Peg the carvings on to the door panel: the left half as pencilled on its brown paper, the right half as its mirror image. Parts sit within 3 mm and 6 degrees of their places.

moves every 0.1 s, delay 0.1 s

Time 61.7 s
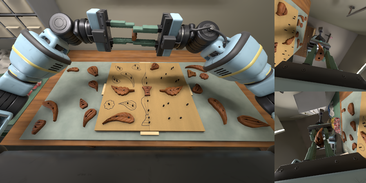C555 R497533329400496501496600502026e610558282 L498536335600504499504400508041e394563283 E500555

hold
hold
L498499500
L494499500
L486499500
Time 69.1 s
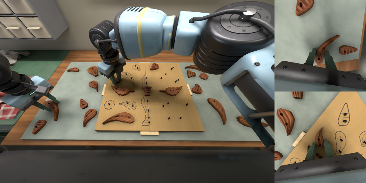C555 R474589328500600500558500582026e544523296 L407592295499600500458500409030e357537237 E500555

hold
hold
R500498500 L500498499
R500489500 L500488499
R502480500500501500500 L502478501
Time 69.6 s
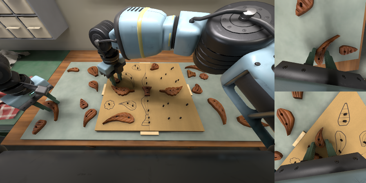C555 R474588328500600500558500582034e544523296 L407592295499600500458500409030e357537237 E500555

R510481502500503500500 L508476504499501500500
R521487504500506500520 L516480509499502500500
R534492506500511500500 L528486515500502500500
R545496507500515500500 L537492519500503500500
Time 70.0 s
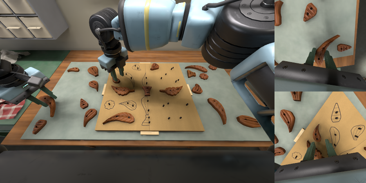C555 R479581329500600501562500579038e549519296 L411583297499600500456499410030e358535242 E500555

R553498509500517500500 L543497522500504500500e521491545
R558500510499518500500 L546499524500504500500e526490546
R560500510499519500500 L548500525500504500500
R561500510500519500500 L549500525500504499500
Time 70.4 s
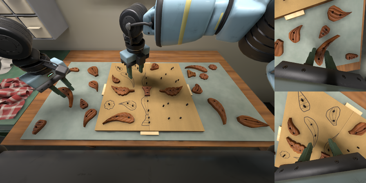C555 R501580332499600501580500561054e569515296 L429580307499600500452499412030e368531261 E500555

R560500510500519500500e544495489 L547500524501504499500
R559500510500519500500 L547500524501504500500
R558500510500519499500 L547500525500504500500e542495534
R560501510499519499500 L548500525500504499500e545495531
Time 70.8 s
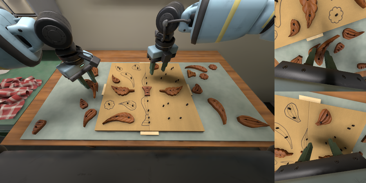C555 R528579337499600501594501535054e590514291 L450580318499600500446499416030e384530279 E500555

R560500510499519500500 L548500525501504499500e545499527
R559499510500518500500 L547500525501504500500e547501524
R557501510500518500500 L545501524500504500500e547500520
R552504509500517499500 L542502522500504499500e544498515
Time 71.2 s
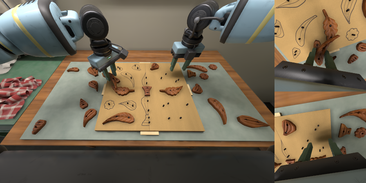C555 R555580341499600500600501506054e606515284 L471580329499600500441499419030e405529292 E500555

R542508507500513499500 L534504518501503500500e537503511
R531509505500510500500 L525504513501502500500e528504507
R520510503500506500500 L515505508e518502504
R510508502501503500500 L508503505
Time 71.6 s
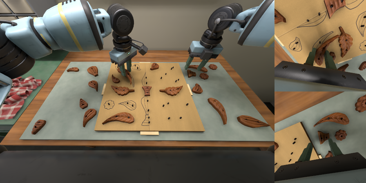C555 R574582345499600500599501484054e614517279 L487582337499600500437499422030e422529297 E500555

R503506500 L502504501
R500503500 L500503500
hold
hold
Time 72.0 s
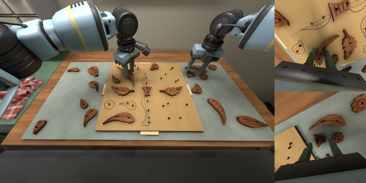C555 R577585345499600501598501482054e615519279 L489583338499600500437500422030e424530298 E500555

R500501500
R500505500 L499501500500501500500
R500509500 L498502500
R500511500 L498504500
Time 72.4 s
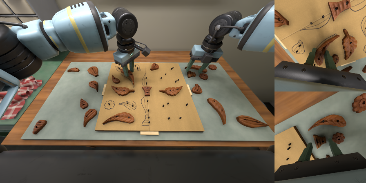C555 R577587345499600501598501482054e615519279 L489584339499600500437500423030e424530298 E500555

R500511500 L499504500
R500508500 L500505500
R500506500 L501507500
L500512500
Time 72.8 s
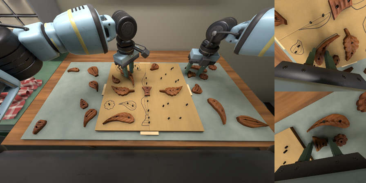C555 R577591345499600501598501482054e615521279 L489586339499600500437500423030e423531298 E500555

R500502501500500500460 L500517500
R500501501500500500460 L500522500
R500501501499500500460 L500527500
R500501502499500500490 L499523501
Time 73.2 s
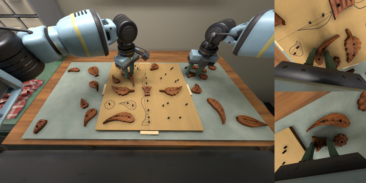C555 R577592346499600501598501482040e615522280 L489589339499600501436500423030e423533299 E500555

R500501502500500500490
R500501502500500500490 L498512501
L498505501
L498503501
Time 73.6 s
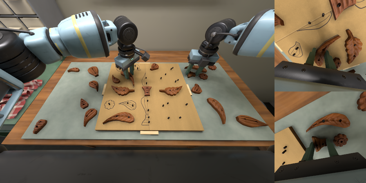C555 R577592346499600501598501482040e615522280 L489589339499600501436500423029e424534298 E500555

hold
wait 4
L498503501499500500510
L498503501499500500508
hold
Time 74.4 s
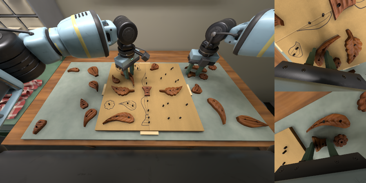C555 R577592345499600501598501482040e615522280 L489589338499600500436500423030e423534298 E500555

hold
L500498500
L501486500
L502475499501500500500e501484499
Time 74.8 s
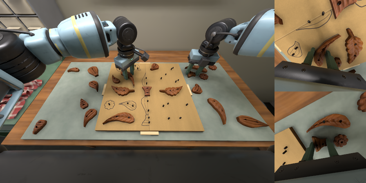C555 R577592345499600501598501482040e615522280 L488589338499600500436499423037e423534298 E500555

L505481494
L507492489500501500463
L507499490
L505501493
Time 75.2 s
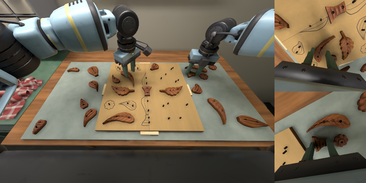C555 R577591345499600501598501482040e615522280 L490582336499600501436500423037e424529298 E500555

L503505496
L501509499
L500513500
L500516500
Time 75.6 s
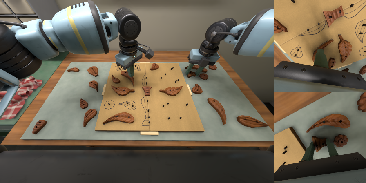C555 R577591345499600501598501482040e615522279 L492584334499600501436500423000e424530298 E500555

L499521500
L499524501
L499526501
L498522501
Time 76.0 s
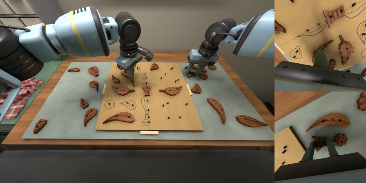C555 R577592346499600501598501482040e615522280 L492586335500600502436501423000e424532299 E500555

L498510501
L498497501e501495500
L499490501e500491499
L500486501e500492499
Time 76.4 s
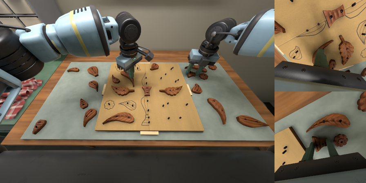C555 R577591345499600501598501482040e615522279 L492585334499600500436500423000e424531298 E500555

L500491500e501496500
L500496500e501497500
hold
hold
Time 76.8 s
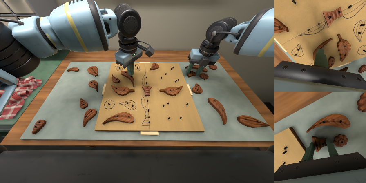C555 R577591345499600501598501482040e615522279 L492581334499600500436500423000e424529298 E500555

hold
hold
R500490500 L495499500500499500540
R499479499 L489498499500498500540
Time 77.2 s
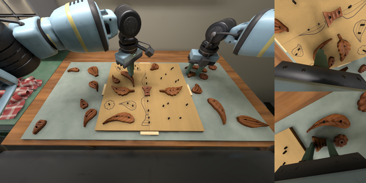C555 R577592345499600501598501482040e615522279 L492581334499600500436500423000e424529298 E500555

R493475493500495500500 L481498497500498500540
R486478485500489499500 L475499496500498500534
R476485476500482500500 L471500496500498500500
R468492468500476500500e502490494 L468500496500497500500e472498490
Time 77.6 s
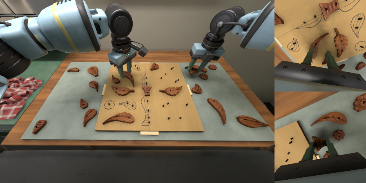C555 R574582342500600501599500490040e616518278 L484580333499600500438500421047e417529296 E500555

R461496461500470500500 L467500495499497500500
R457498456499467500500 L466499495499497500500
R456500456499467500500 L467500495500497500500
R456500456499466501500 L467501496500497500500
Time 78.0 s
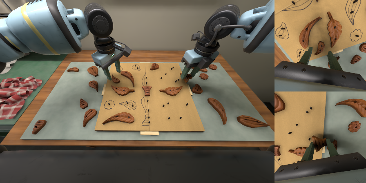C555 R557579325500600501594499533041e616514276 L470580331499600500442500419052e404528292 E500555

R455500455499466501500e485493509 L467501496500497500500e475499484
R456500455500466500500e480492512 L467500495500497500500
R456500455500466500500e475491514 L469501495500497500500
R457501456499467501500 L471503496499497501500
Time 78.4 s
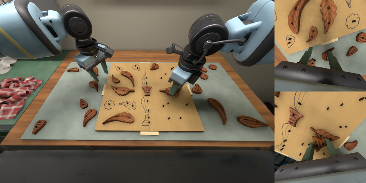C555 R538579305500600501565499576040e609511280 L455580329500600500446500416052e391529285 E500555

R458501458499468501500 L476506497499497501500
R461501461500470500500 L482510498500498500500
R467503467500475500500 L488511499
R475505475499481500500 L494509499
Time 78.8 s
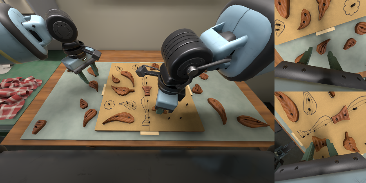C555 R519580287500600501521499598040e595508287 L444583327499600500449500414052e384531279 E500555

R485505485499489501500e483500506 L499506500
R493504492500494501500e491498502 L500503500
R497502497 L500501500
R499502500
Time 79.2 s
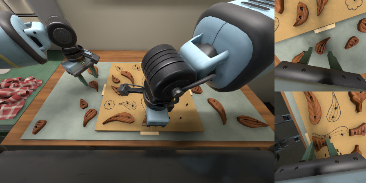C555 R512582279499600501501499600040e586508290 L443586327500600500449500414052e383532279 E500555

hold
hold
hold
R500502500 L500504500500499500500
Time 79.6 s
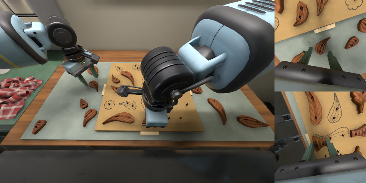C555 R512582279499600501501499600040e586508291 L442586327499600500449500414052e383532279 E500555

R500504500 L499509500
R500504500 L499512500500499500500
R500504500 L500511500
R500506500 L501508500
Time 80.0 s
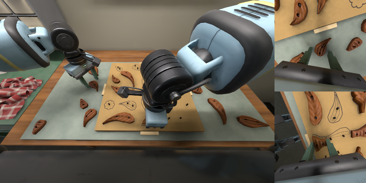C555 R512584279499600501501499600040e585509291 L442590327499600500450500413052e383534279 E500555

R500508500 L500506500
R500510500
R500513500 L500501501500500500460
R500513500 L500501501500500500460
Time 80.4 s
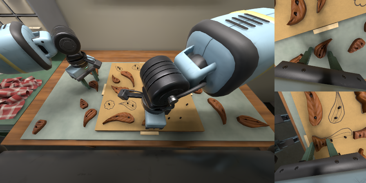C555 R511587279499600501501499600040e585511292 L442592327499600500450500413052e383535279 E500555

R500513500 L500501500500500500460
R500514500 L500501500500500500490
L500501501500500500490
R501509500 L500501501500500500490
R501505500
